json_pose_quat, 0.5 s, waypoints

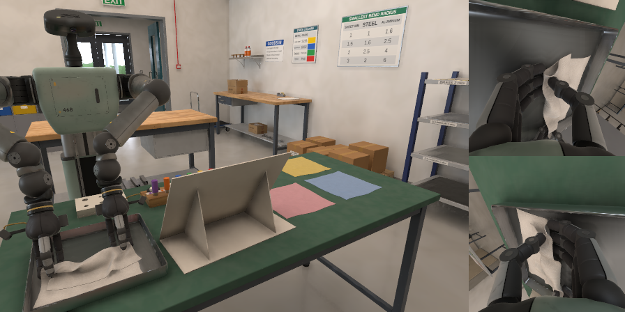R 717 -170 34, 52 0 -85, -85 1 -52, 5, tips 0 -11 144, 23 10 146, 0 12 146, -23 10 146. L 693 13 31, 52 0 -85, 85 -2 52, 5, tips 0 11 144, 23 -12 146, 0 -12 146, -23 -12 146. Base. Camera 1501 -83 537, -82 49 -30, 52 86 0
{"right": {"position": [0.717, -0.170, 0.034], "rotation": [0.193, -0.678, 0.684, -0.188], "gripper": 0.005, "thumb": [0.000, -0.011, 0.144], "index": [0.023, 0.010, 0.146], "middle": [0.000, 0.012, 0.146], "ring": [-0.023, 0.010, 0.146]}, "left": {"position": [0.693, 0.013, 0.031], "rotation": [0.190, 0.687, 0.674, 0.192], "gripper": 0.005, "thumb": [0.000, 0.011, 0.144], "index": [0.023, -0.012, 0.146], "middle": [0.000, -0.012, 0.146], "ring": [-0.023, -0.012, 0.146]}, "base": [0.000, 0.000, 0.000]}

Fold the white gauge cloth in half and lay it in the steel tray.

{"right": {"position": [0.713, -0.170, 0.036], "rotation": [0.171, -0.684, 0.689, -0.166], "gripper": 0.018, "thumb": [0.000, -0.020, 0.145], "index": [0.023, 0.018, 0.147], "middle": [0.000, 0.018, 0.146], "ring": [-0.023, 0.018, 0.147]}, "left": {"position": [0.689, 0.014, 0.034], "rotation": [0.166, 0.694, 0.680, 0.168], "gripper": 0.019, "thumb": [0.000, 0.020, 0.145], "index": [0.023, -0.018, 0.146], "middle": [0.000, -0.018, 0.146], "ring": [-0.023, -0.018, 0.147]}}
